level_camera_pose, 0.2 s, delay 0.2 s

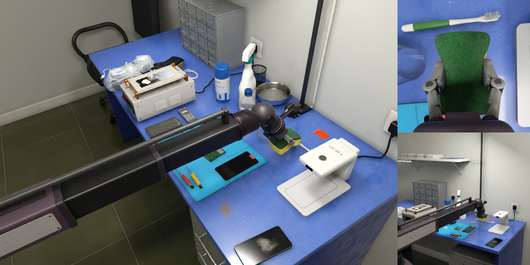R 247 708 753, 51 81 29, 50 0 -87, 41. Camera 791, -5 66 75, 100 8 0
R562677438551581529550500413041

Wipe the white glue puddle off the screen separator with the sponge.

R562665438550582529550500413040
